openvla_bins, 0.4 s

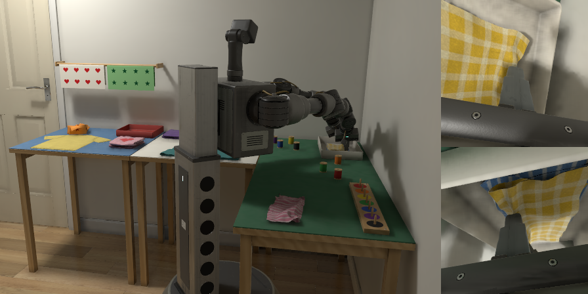R 647 5 2130, 20 68 71, -97 5 23, 0. L 670 -29 2251, 51 73 46, 86 -38 -35, 0. Base. Camera 1332, 1 -97 -25

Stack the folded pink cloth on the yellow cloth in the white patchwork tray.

126 134 130 128 128 128 0 125 135 130 128 128 128 0 128 128 128
